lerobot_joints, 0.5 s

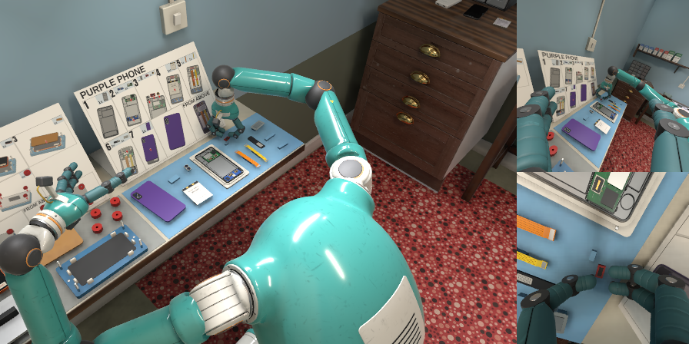R joints 119 68 -67 88 95 -100 20, 589 -226 12, 0 -2 -100, 88 47 -1, 14, tips 0 -17 129, 12 15 130, -12 14 130. L joints 59 63 44 115 119 -79 97, 448 269 290, 42 -91 -7, -85 -42 31, 126, tips 0 75 145, 12 -74 147, -12 -74 147. Torso joints 259. Base. Camera -226 504 967, 47 -52 -72, -71 -70 4
{"right_j1.pos": 118.7, "right_j2.pos": 67.9, "right_j3.pos": -66.6, "right_j4.pos": 88.3, "right_j5.pos": 95.1, "right_j6.pos": -99.7, "right_j7.pos": 20.1, "right_grip.pos": 11, "right_thumb_x.pos": 0.0, "right_thumb_y.pos": -16.7, "right_thumb_z.pos": 128.9, "right_index_x.pos": 11.5, "right_index_y.pos": 15.0, "right_index_z.pos": 130.1, "right_middle_x.pos": -11.5, "right_middle_y.pos": 14.5, "right_middle_z.pos": 130.3, "left_j1.pos": 59.2, "left_j2.pos": 63.5, "left_j3.pos": 44.2, "left_j4.pos": 115.0, "left_j5.pos": 119.3, "left_j6.pos": -78.9, "left_j7.pos": 96.7, "left_grip.pos": 100, "left_thumb_x.pos": 0.0, "left_thumb_y.pos": 75.2, "left_thumb_z.pos": 145.4, "left_index_x.pos": 11.5, "left_index_y.pos": -74.1, "left_index_z.pos": 146.5, "left_middle_x.pos": -11.5, "left_middle_y.pos": -74.1, "left_middle_z.pos": 146.5, "t1.pos": 259.2, "forward.pos": 0.0, "left.pos": 0.0, "turn_left.pos": 0.0}

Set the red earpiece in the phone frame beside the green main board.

{"right_j1.pos": 118.8, "right_j2.pos": 68.1, "right_j3.pos": -67.6, "right_j4.pos": 88.3, "right_j5.pos": 95.9, "right_j6.pos": -99.0, "right_j7.pos": 38.6, "right_grip.pos": 12, "right_thumb_x.pos": 0.0, "right_thumb_y.pos": -16.3, "right_thumb_z.pos": 128.9, "right_index_x.pos": 11.5, "right_index_y.pos": 15.3, "right_index_z.pos": 130.2, "right_middle_x.pos": -11.5, "right_middle_y.pos": 15.6, "right_middle_z.pos": 130.3, "left_j1.pos": 58.9, "left_j2.pos": 63.0, "left_j3.pos": 44.3, "left_j4.pos": 115.2, "left_j5.pos": 119.1, "left_j6.pos": -79.0, "left_j7.pos": 96.5, "left_grip.pos": 100, "left_thumb_x.pos": 0.0, "left_thumb_y.pos": 75.2, "left_thumb_z.pos": 145.4, "left_index_x.pos": 11.5, "left_index_y.pos": -74.1, "left_index_z.pos": 146.5, "left_middle_x.pos": -11.5, "left_middle_y.pos": -74.1, "left_middle_z.pos": 146.5, "t1.pos": 261.8, "forward.pos": -0.1, "left.pos": 0.1, "turn_left.pos": 0.0}
